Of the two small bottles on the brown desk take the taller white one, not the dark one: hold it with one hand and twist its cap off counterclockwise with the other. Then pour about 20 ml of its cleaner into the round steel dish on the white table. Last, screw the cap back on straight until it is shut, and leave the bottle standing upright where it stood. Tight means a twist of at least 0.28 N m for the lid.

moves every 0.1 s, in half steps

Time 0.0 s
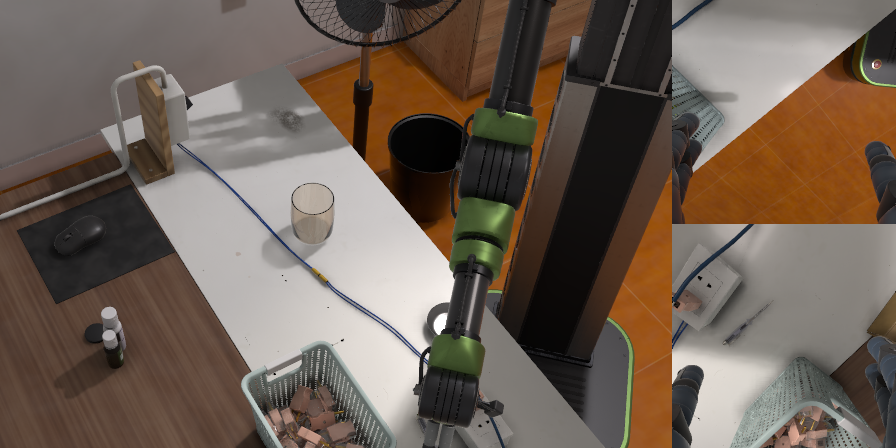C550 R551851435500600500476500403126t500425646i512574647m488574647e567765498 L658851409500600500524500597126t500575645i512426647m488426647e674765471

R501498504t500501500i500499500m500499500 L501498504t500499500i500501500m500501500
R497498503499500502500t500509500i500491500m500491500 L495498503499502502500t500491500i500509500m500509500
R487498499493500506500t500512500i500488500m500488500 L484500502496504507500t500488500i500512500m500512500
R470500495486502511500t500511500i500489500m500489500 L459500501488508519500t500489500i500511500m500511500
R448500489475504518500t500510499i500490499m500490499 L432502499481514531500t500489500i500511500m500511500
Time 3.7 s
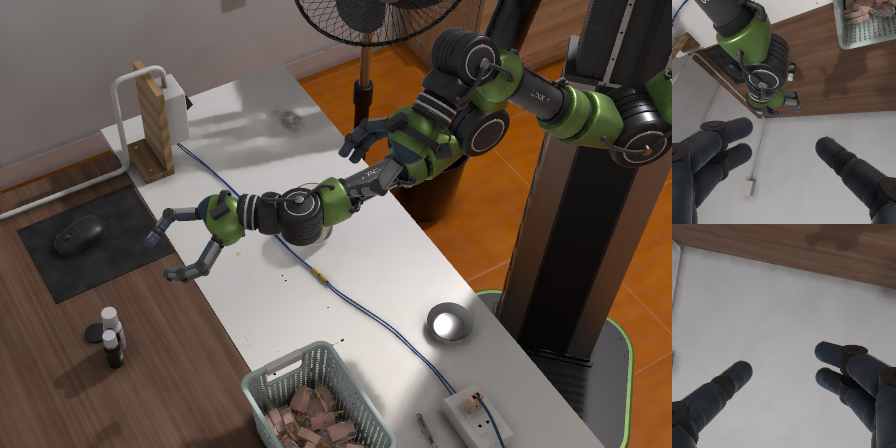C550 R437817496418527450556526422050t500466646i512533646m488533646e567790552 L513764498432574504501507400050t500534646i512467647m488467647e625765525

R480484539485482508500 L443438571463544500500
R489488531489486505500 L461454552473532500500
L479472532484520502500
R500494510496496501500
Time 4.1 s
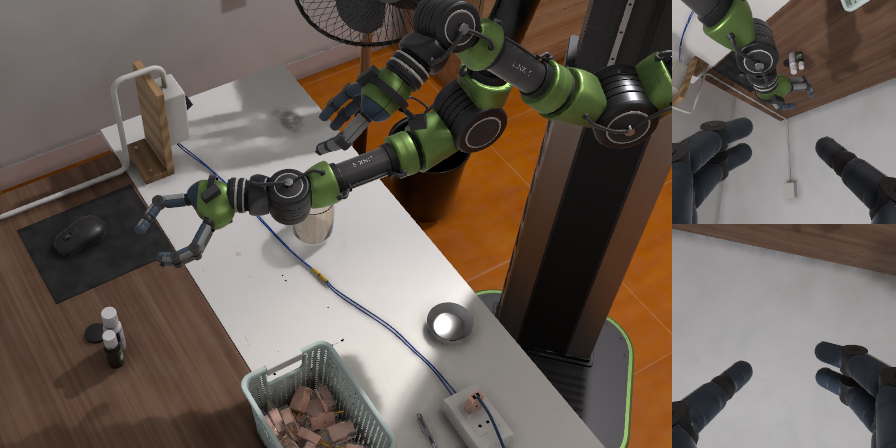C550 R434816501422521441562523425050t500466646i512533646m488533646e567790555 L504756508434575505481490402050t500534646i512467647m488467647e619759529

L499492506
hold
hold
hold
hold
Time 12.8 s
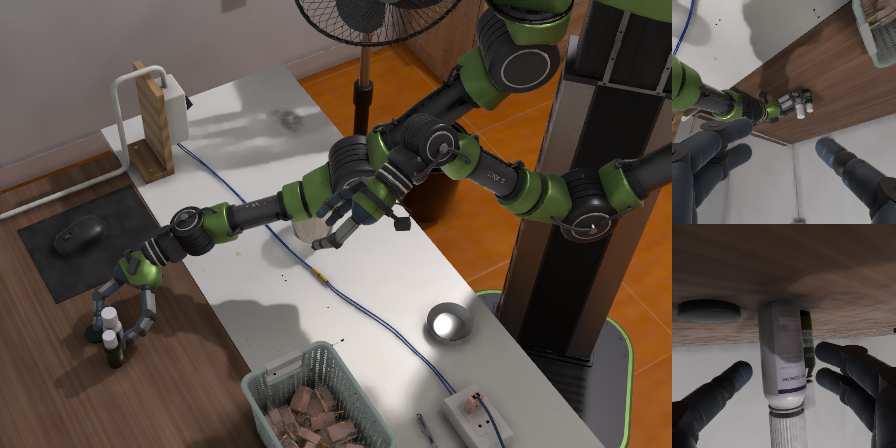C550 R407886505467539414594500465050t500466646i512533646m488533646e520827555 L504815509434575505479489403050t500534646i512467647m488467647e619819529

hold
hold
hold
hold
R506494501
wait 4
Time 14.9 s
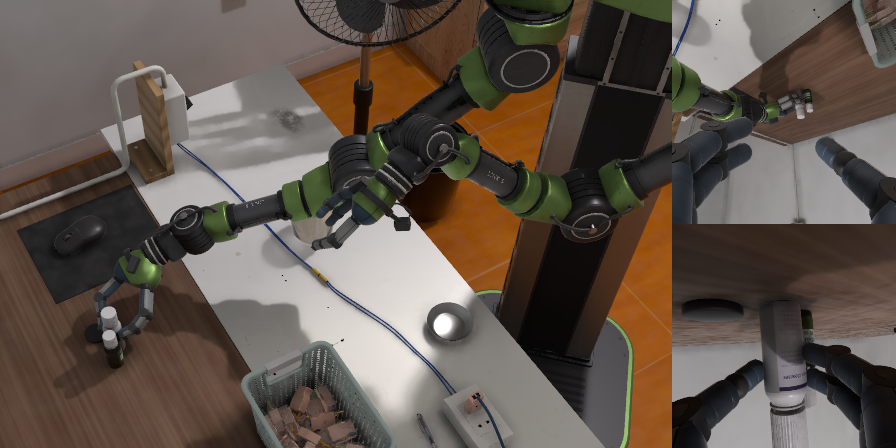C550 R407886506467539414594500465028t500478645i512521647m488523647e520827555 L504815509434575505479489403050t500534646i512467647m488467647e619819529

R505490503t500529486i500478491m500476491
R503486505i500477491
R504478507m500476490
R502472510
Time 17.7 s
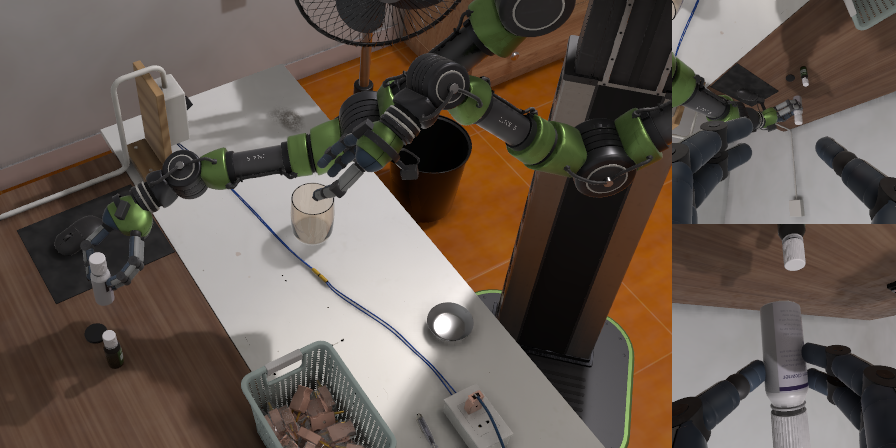C550 R407848508467539414594500465026t500479644i512521646m488522646e525802557 L504782509434575505479489403050t500534646i512467647m488467647e619789529

R505448503e490432500 L502452501e502442501
R504462501e487444499 L504464501e502456501
Re489464498
hold
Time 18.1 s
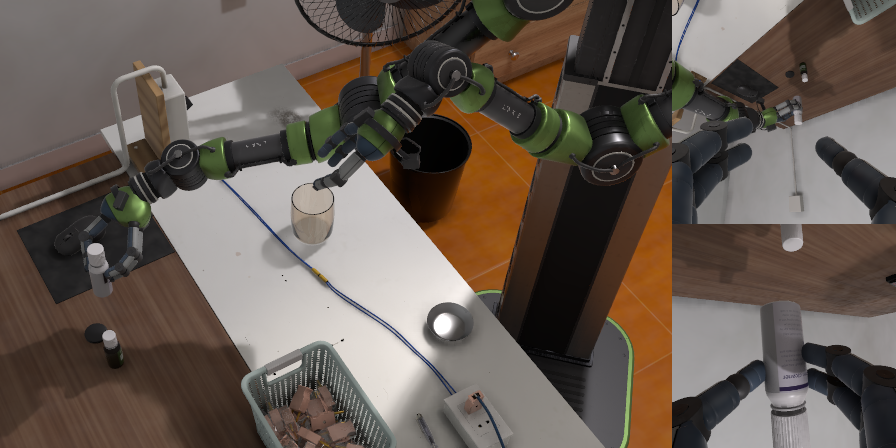C550 R407843508467539414594500465026t500479644i512521646m488522646e524793557 L504777509434575505479489403050t500534646i512467647m488467647e619782529

L502496501
hold
hold
Rt500526488m500476490
hold
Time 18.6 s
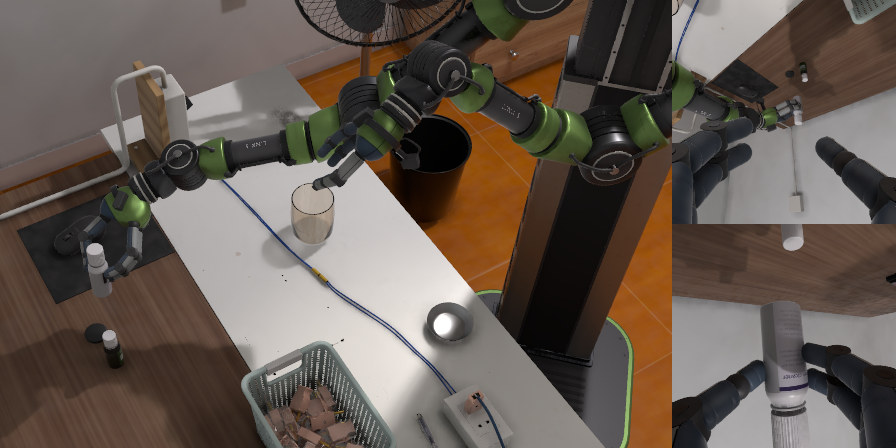C550 R407843508467539414594500465026t500479644i512521646m488522646e524793557 L504777508434575505479489403050t500534646i512467647m488467647e619782529

R505492503 L507498503498500500500
R505486505 L509504504496502501500
R514476509500496502500 L518518508492508500500
R538466512503486505500 L530540516486518501500
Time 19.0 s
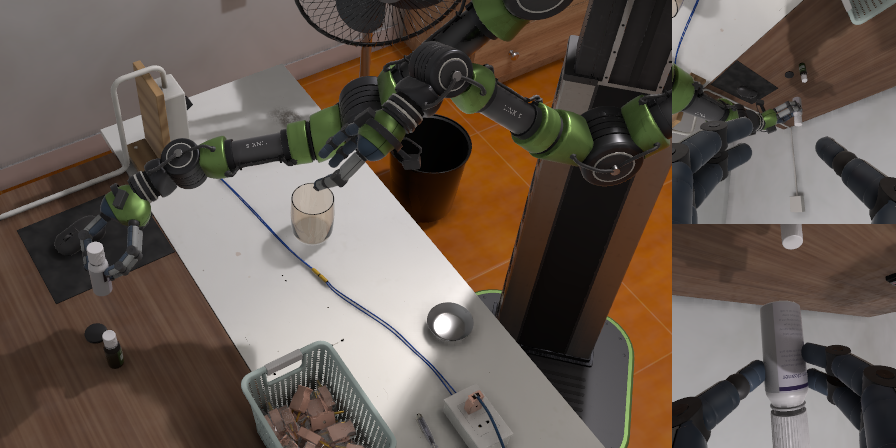C550 R407841508468539414594500465026t500479644i512521646m488522646e525793557 L505778509434575505478487403050t500534646i512467647m488467647e620783529

R569464513507472513500 L540560522480526501500
R606476512510456518500 L545578525478532501500
R634488512514446525500 L543580525476534502500
R650500510517440527500 L536578524478532503500
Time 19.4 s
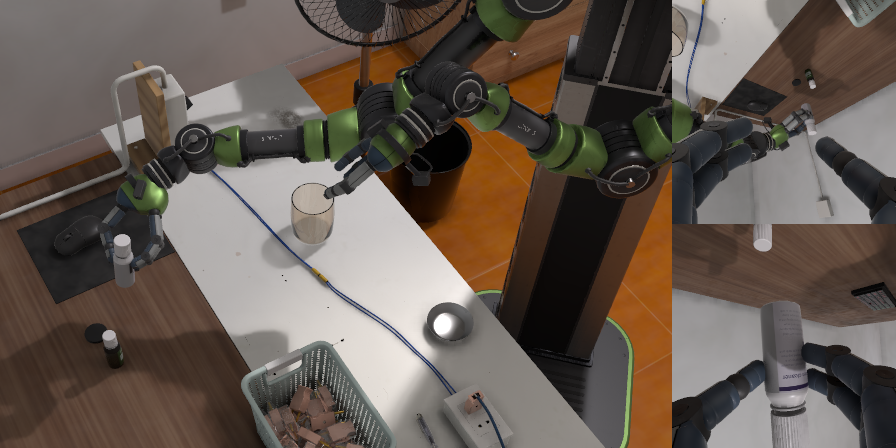C550 R418838510478541412598507480026t500479644i512521646m488522646e534800560 L510787512435575506466478409050t500534646i512467647m488467647e630792530

R658508510517438531500 L532574521480528503500
R661510512519436530500 L527570520482524502500
R662510516519438530500 L527566518484522502500
R662506518522438532500 L524562517484520502500
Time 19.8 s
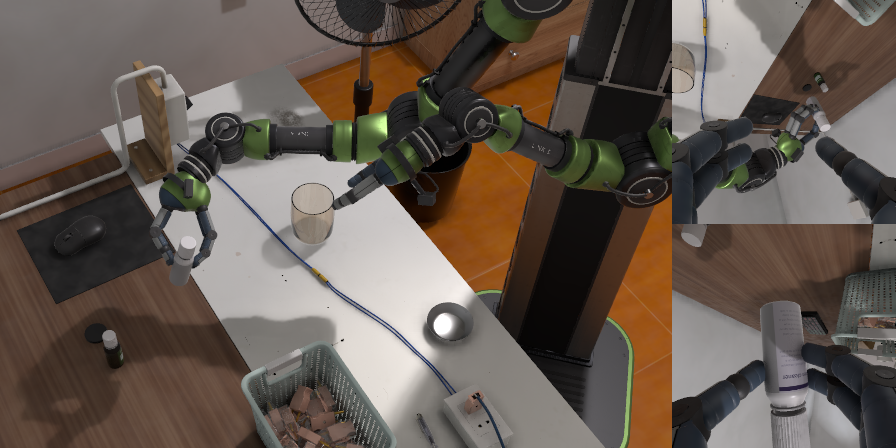C550 R442840512500549413596523513026t500479644i512521646m488522646e547807562 L514799515435576508453468418050t500534646i512467647m488467647e639799531

R663504520524442531500 L524560515486518503500
R662504524526444531500 L524558513486516503500
R662504526528446531500 L522560513488514503500
R661504530528450531500 L520560514488514501500
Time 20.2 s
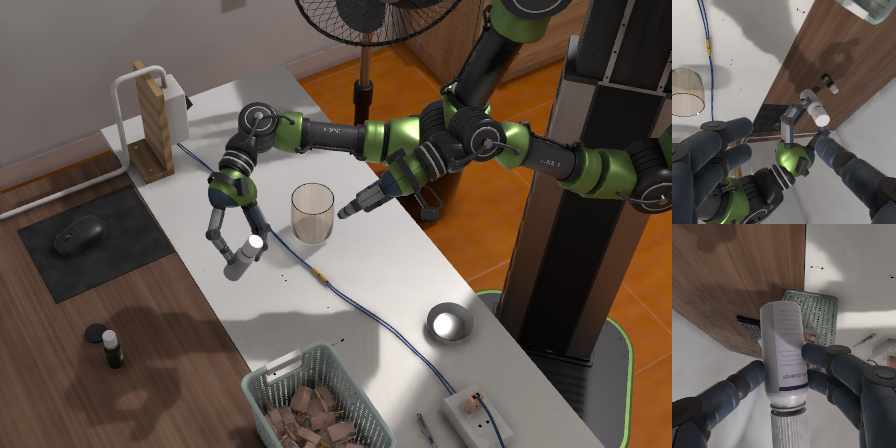C550 R471841516517564425580536549026t500479644i512521646m488522646e562811563 L518810517435576508445460427050t500534646i512467647m488467647e646803532

R657502531528454531500 L518558514488514501500
R645500534527460529500 L515556513488514503500
R624498531524468523500 L513546511490512502500
R594498525519476518500 L511536510492508502500
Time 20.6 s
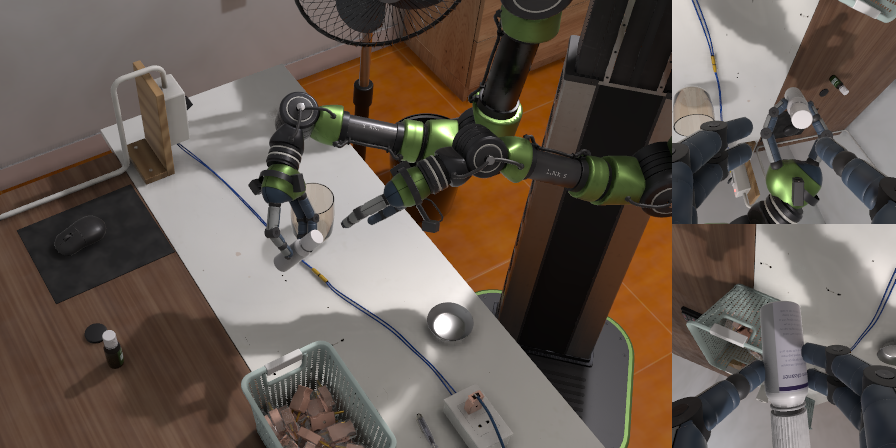C550 R492842521521576438563538568026t500479644i512521646m488522646e579814562 L520818519435576508440456433050t500534646i512467647m488467647e651805532

R563498516513484511500 L508524506
R535498510
hold
R507498503 L502500501500502500500
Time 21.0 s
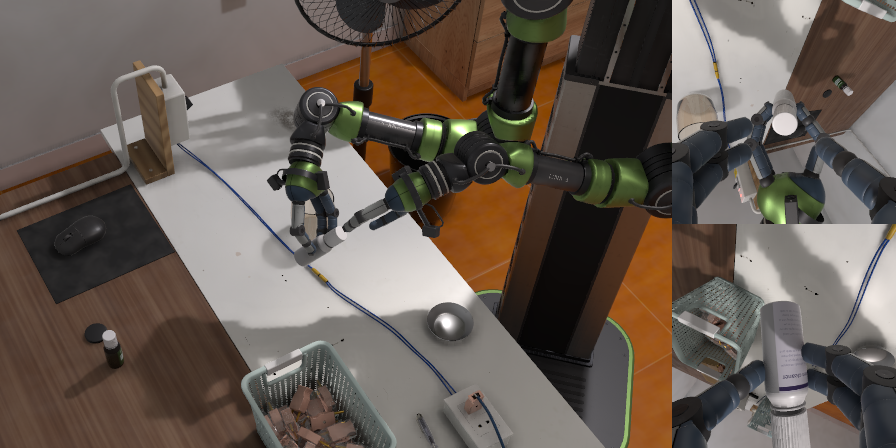C550 R501842523520581446554537576026t500479644i512521646m488522646e585814561 L521823520435576508439454436050t500534646i512467647m488467647e652806532

Rt500526489i500476490
hold
hold
hold
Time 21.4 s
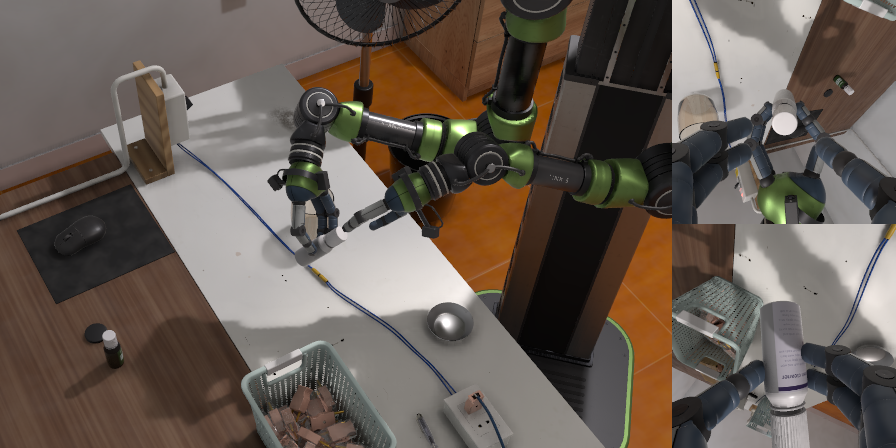C550 R502842524521581446554537576026t500479645i512521646m488522646e585814561 L521823520435576508438454436050t500534646i512467647m488467647e653806532

hold
hold
R500500502
hold
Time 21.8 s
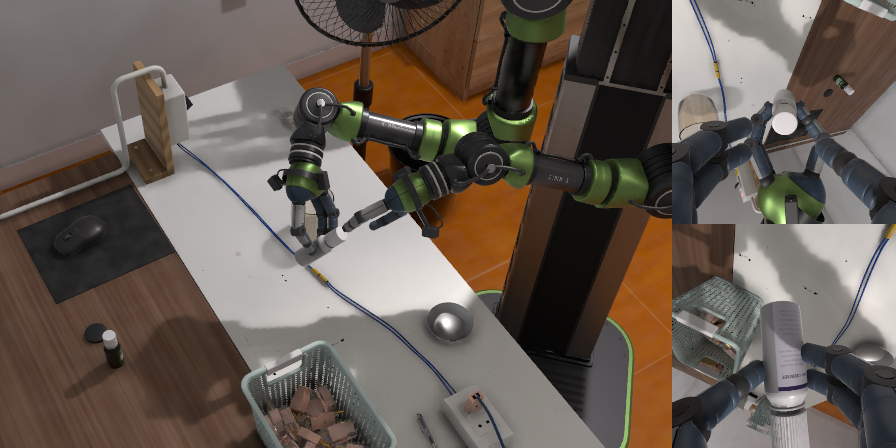C550 R502842523521581446554537576026t500478645i512521646m488522646e585814561 L521823520435576509438454436050t500534646i512467647m488467647e653806532

R500500502
hold
hold
L497506503498500500500
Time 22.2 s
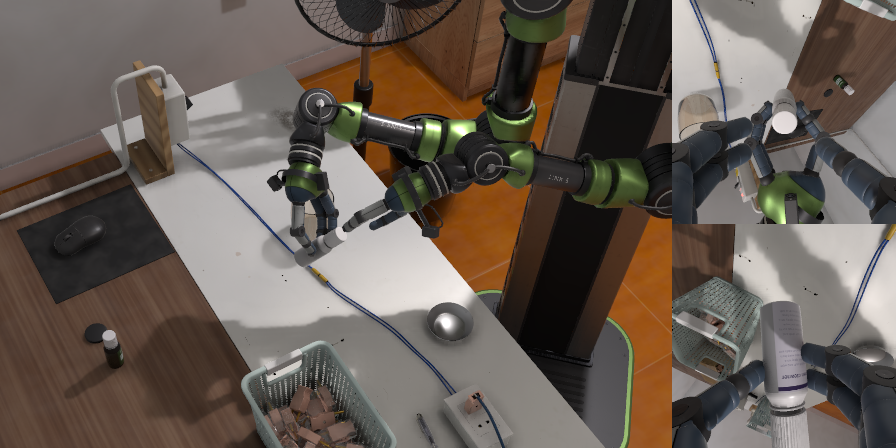C550 R501843524521581446554537576026t500478645i512521646m488522646e585814561 L521823520435576509438454436050t500534646i512467647m488467647e653806532

L487514505
L473528506496502499500
L463538507495504497500
L459544508
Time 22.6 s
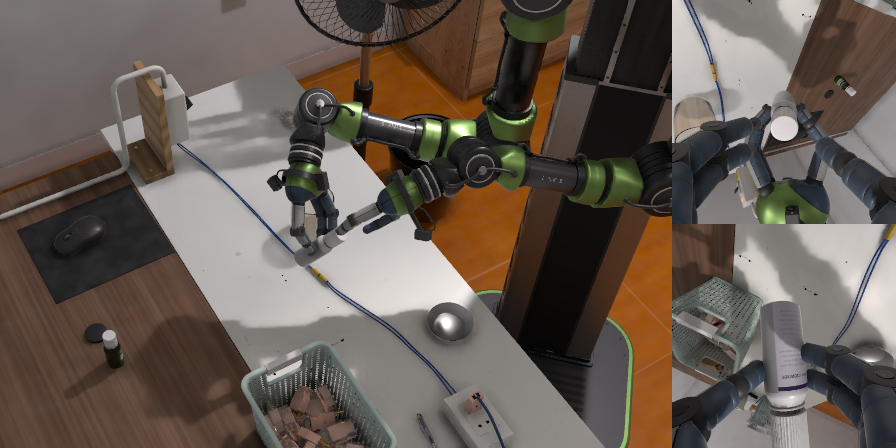C550 R501843524521581446554537576026t500478645i512521646m488522646e585814561 L518826520436576508438454437050t500534646i512467647m488467647e650805532

L463542507496504499500
L473534506
L482524504
L491512504
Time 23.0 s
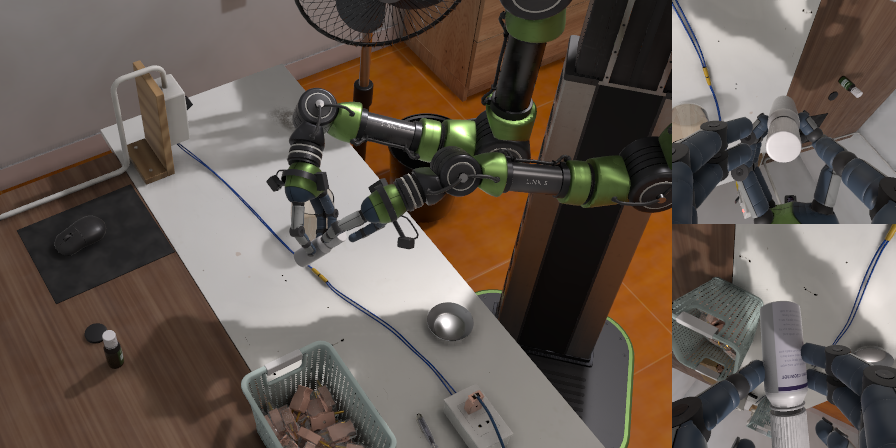C550 R501843524521581446554537576026t500478645i512521646m488522646e585814561 L512833521437577508436453439050t500534646i512467647m488467647e645802532

hold
hold
hold
hold
Lt500495500i500505500m500505500
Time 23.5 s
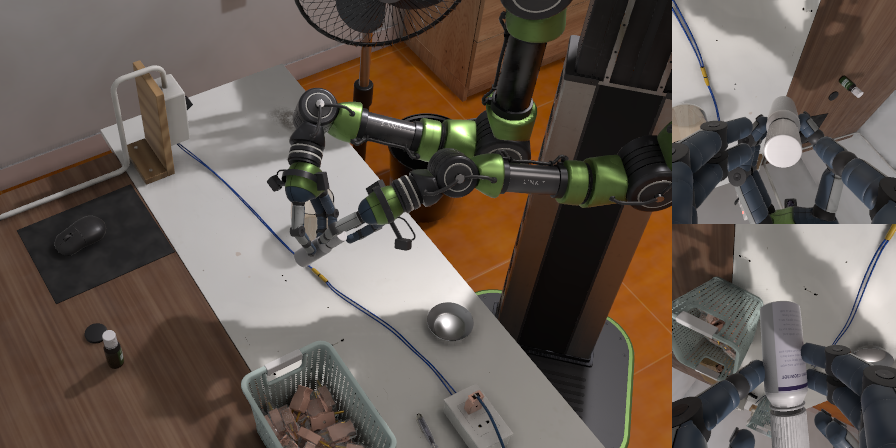C550 R501843524521581446554537576026t500478645i512521646m488522646e585814561 L511833521436577508436453440050t500534646i512467647m488467647e644802532

hold
Lt500495500i500505500m500505500
Lt500495500i500505500m500505500
Lt500495500i500505500m500505500
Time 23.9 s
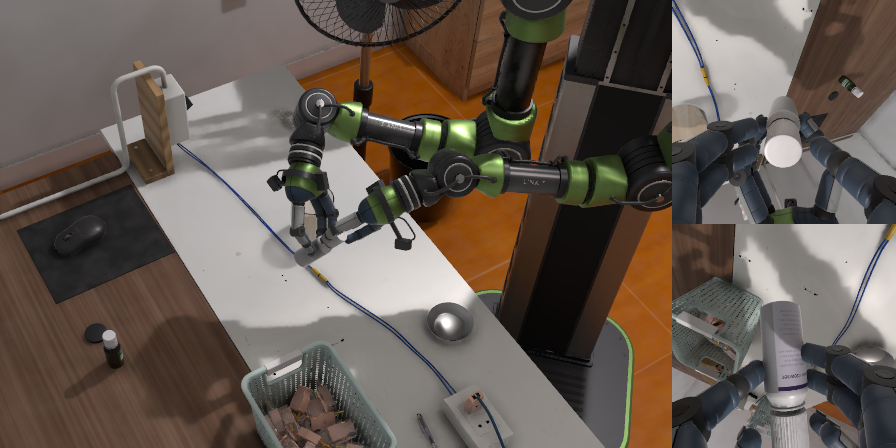C550 R501843524521581446554537576026t500478645i512521646m488522646e585814561 L511833521436577508436453440039t500529646i512472647m488472647e644802532

Lt500495500i500505500m500505500
Lt500495500i500505500m500505500
Lt500495500i500505500m500505500
Lt500495500i500505500m500505500
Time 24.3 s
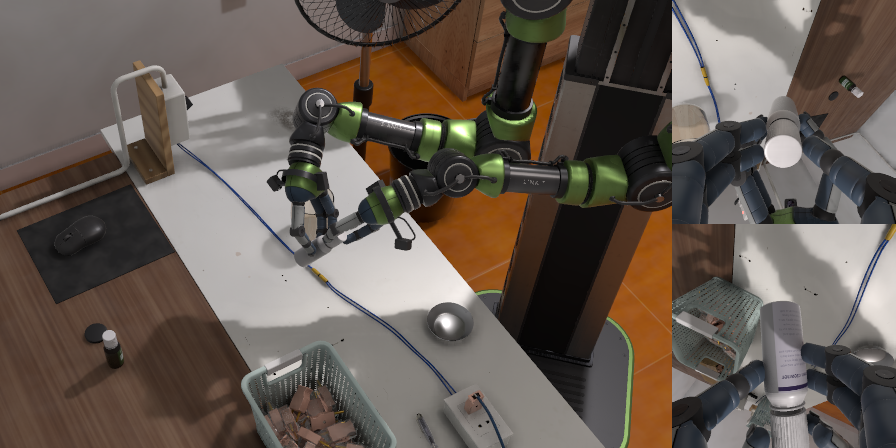C550 R501843524521581446554537576026t500478645i512521646m488522646e585814561 L511833521436577508436453440027t500523646i512478647m488478647e644802532

Lt500495500i500505500m500505500
Lt500497500i500505500m500505500
Lt500500499i500501500m500505500
Lm500505500
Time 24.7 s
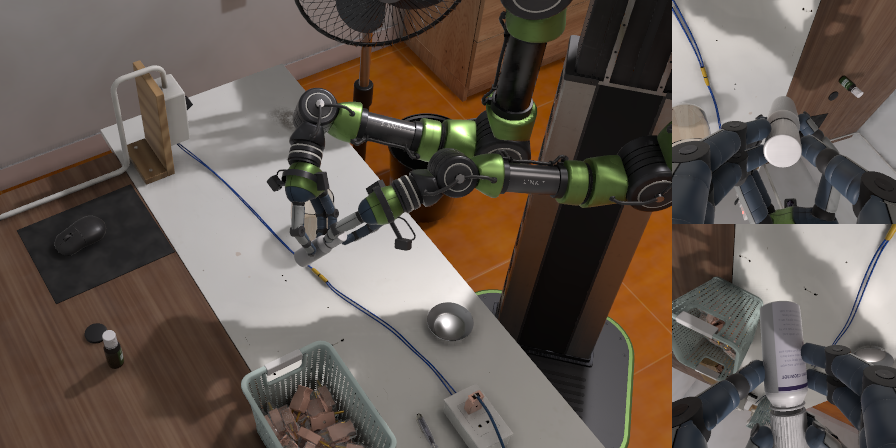C550 R501843524521581446554537576026t500478645i512521646m488522646e585814561 L511833521436577507436453440021t500520646i512481647m488482647e644802532

Lt500492497i500506498m500504498
Lt500481493i500514495m500511495
Lt500479493i500515495m500512495
Lt500480492i500516494m500513495
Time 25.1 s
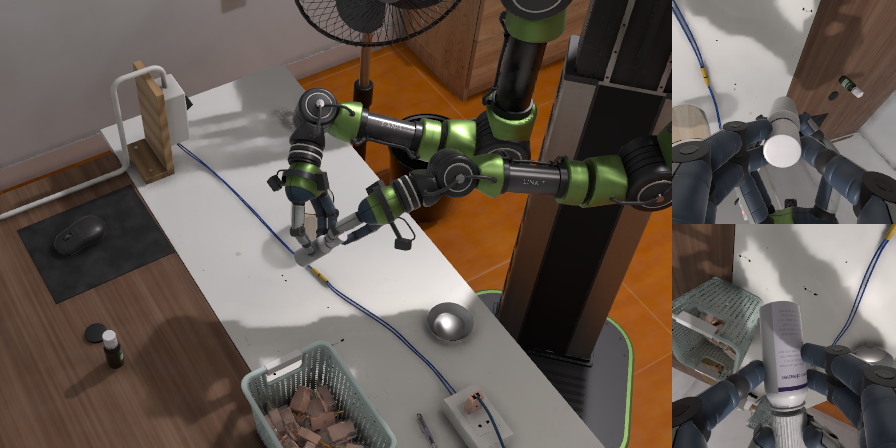C550 R501843524521581446554537576026t500478645i512520646m488522646e585814561 L511833521437577508436453440017t500518645i512482647m488484646e644802532

Lt500480491i500517493m500515494
Lt500477490i500519492m500517493
Lt500475488i500522491m500519492
Lt500473486i500524490m500521490
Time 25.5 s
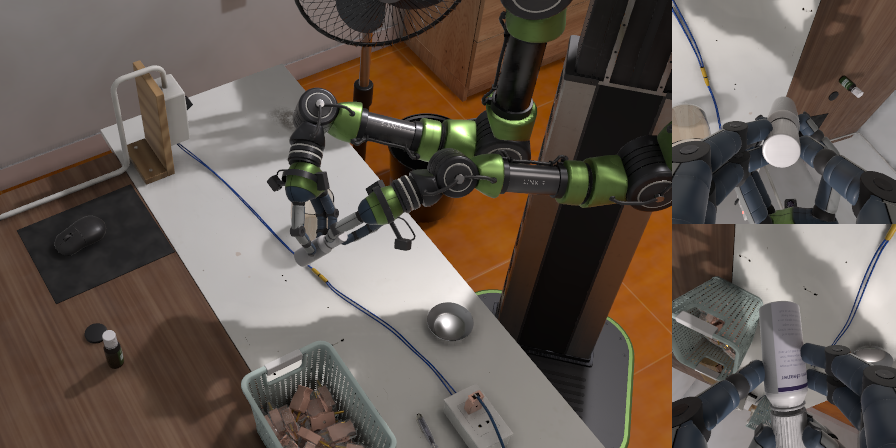C550 R501843524521581446553537576026t500478645i512520646m488522646e585814561 L511833521437577508436453440017t500518645i512482647m488485646e644802532

hold
hold
Rt500514495i500488496m500487496
Rt500499500i500500501m500499500
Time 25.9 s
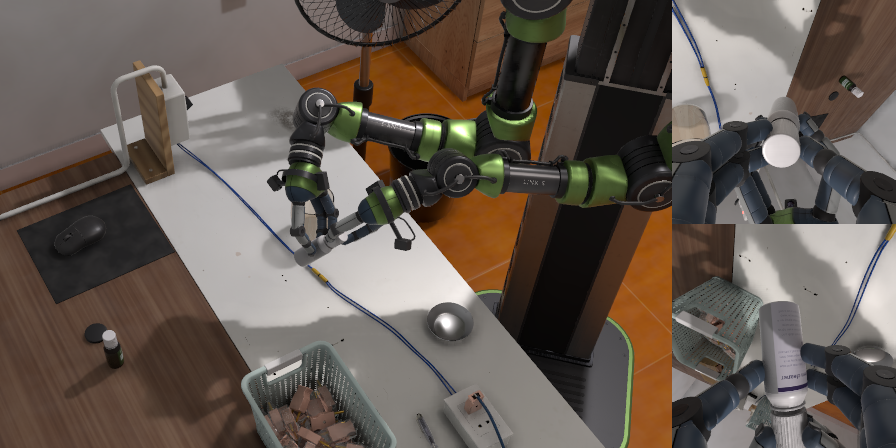C550 R501843524521581446553537576026t500478645i512520646m488522646e585814561 L511834521437577508436453440016t500517644i512483646m488485646e644802532

Rt500498500i500501500m500501500
Rt500498500i500503500m500502500
Rt500497500i500504500m500503500
Rt500494500i500507500m500506500
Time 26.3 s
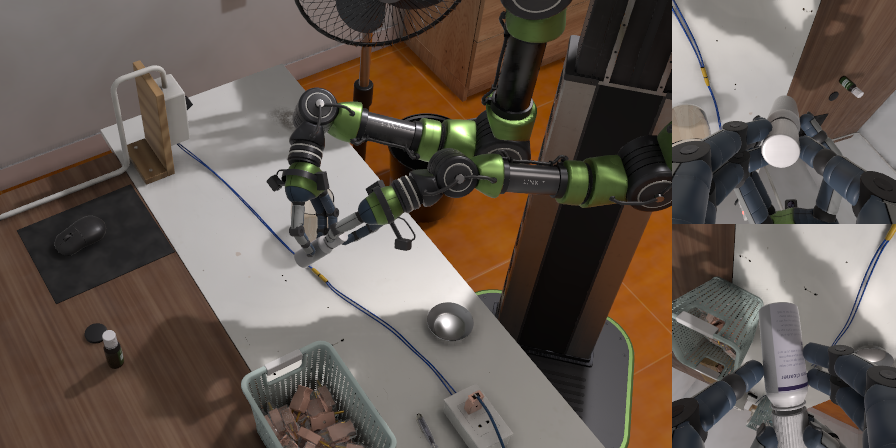C550 R501843524521581446554537576033t500475645i512524646m488525647e585814561 L511834521437577507436453440016t500517644i512482647m488485646e644802532

hold
hold
Rm500501500
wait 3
R502500501498498499500
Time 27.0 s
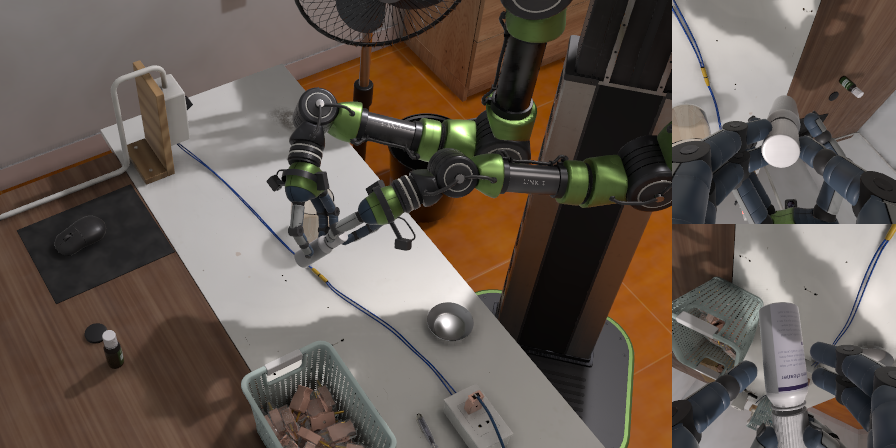C550 R501843524521581446554537576043t500470645i512529646m488530647e585814561 L511834521437577507436453440016t500517644i512482647m488485646e644802532

R502500501495498495500
R500500502491494490500
R500500502489492486500
R500500502485488481500
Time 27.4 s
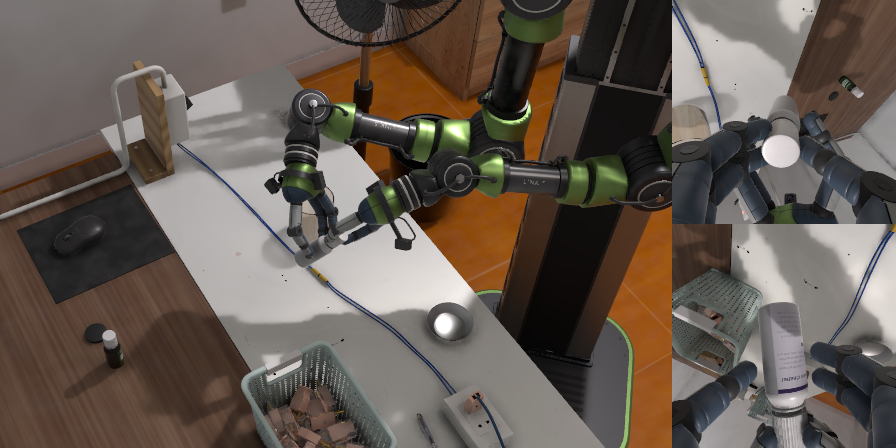C550 R501843523525578443553537576043t500470645i512529646m488530647e582814562 L511834521437577507436453440016t500517644i512482647m488485646e644802532

R500500500482486475500
R500500500480484474500
R500502500480484474500 Lt500474488i500525489
R500502502480484476500
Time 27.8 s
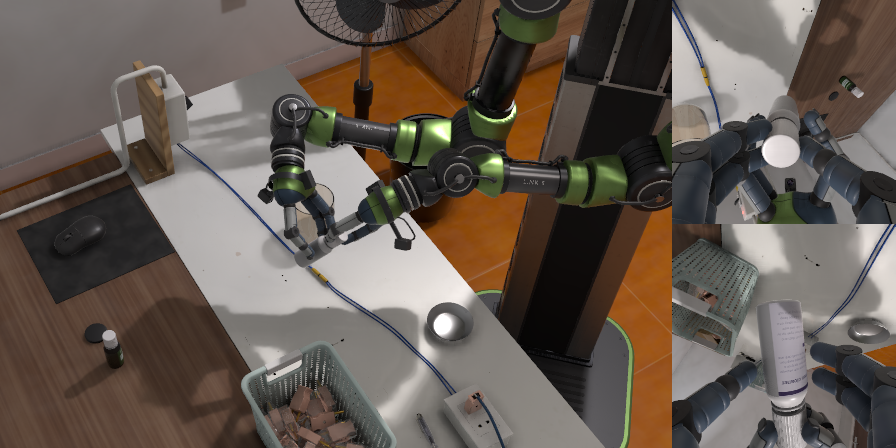C550 R501843523542566438552538576043t500470645i512529646m488530647e575813562 L511834521437577507436453440016t500517644i512482647m488485646e644802532

R500500502482486477500
R500500502488488482500
R500500502491492488500
hold
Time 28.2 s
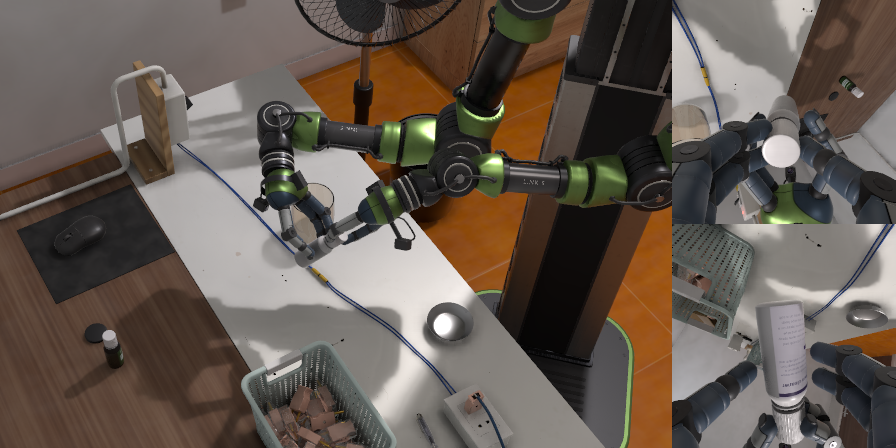C550 R501843523552557437551538577043t500470645i512529646m488530647e568813563 L511834521437577507436453440016t500517644i512482647m488485646e644802532

hold
hold
hold
Rt500503500i500496500m500496500
Rt500504500i500495500m500495500
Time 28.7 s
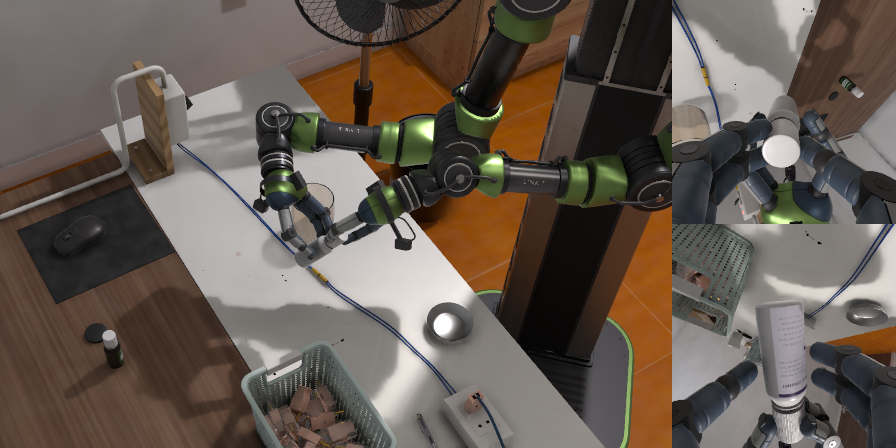C550 R501843523553557437551538577040t500471645i512528646m488528647e567812563 L511834521437577507436453440016t500517644i512482647m488485646e644802532

Rm500495500
Rt500504500i500495500m500495500
Rt500504500i500495500m500495500
Rt500504500i500495500m500495500
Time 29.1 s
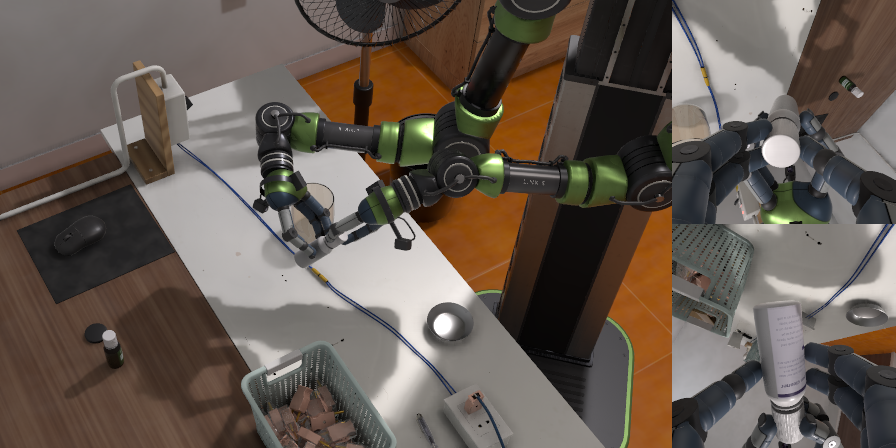C550 R501843523553557437551538577031t500475645i512523647m488523647e567812563 L511834521437577507436453440016t500517644i512482647m488485646e644802532

Rt500500501i500499500m500499500
Rt500511496i500492497m500491497
Rt500522491i500484494m500483494
Rt500529486i500478491m500477491
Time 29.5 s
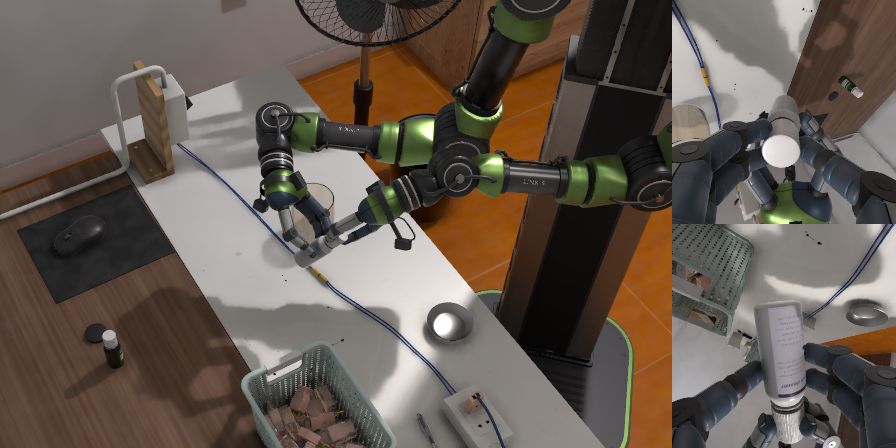C550 R501843523553557437551538577028t500477644i512522646m488522647e567812563 L511834521437577507436453440016t500517644i512482647m488485646e644802532

Rt500527488
Ri500477491m500476491
hold
hold
L502498501506492501500
